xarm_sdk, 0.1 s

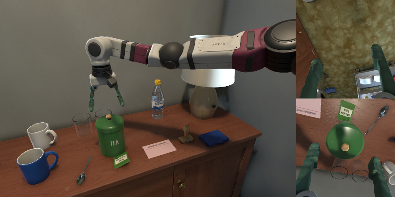R 484 -533 212, 0 0 -100, 100 -5 0, 100. L 562 212 143, 0 0 -100, 0 100 0, 100. Camera 542 59 506, -32 -84 -43, -93 37 -2
right.set_servo_cartesian([483.8, -532.8, 211.6, 179.8, 0.2, 87.3])
right.set_gripper_position(850)
left.set_servo_cartesian([562.3, 211.7, 143.1, 179.9, 0.0, 180.0])
left.set_gripper_position(850)

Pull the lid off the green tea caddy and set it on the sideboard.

right.set_servo_cartesian([483.7, -532.7, 212.4, 179.8, 0.2, 87.3])
left.set_servo_cartesian([561.9, 211.9, 143.3, 180.0, 0.0, 180.0])
